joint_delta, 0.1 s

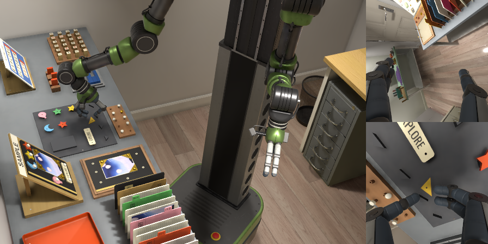R joints 44 16 52 10 -112 13, 358 -461 25, -4 5 -100, 54 -84 -7, 25, tips 0 -21 130, 12 20 131, -12 20 131. L joints 26 -18 138 0 -110 -1, 404 373 321, 69 32 -65, -59 -28 -76, 126, tips 0 75 145, 12 -74 147, -12 -74 147. Torso joints 821. Base. Camera 1414 688 1434, -62 -40 -68, -60 80 8

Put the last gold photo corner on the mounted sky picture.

R500506480499514497499t500500500i500500500m500500500 B500500500
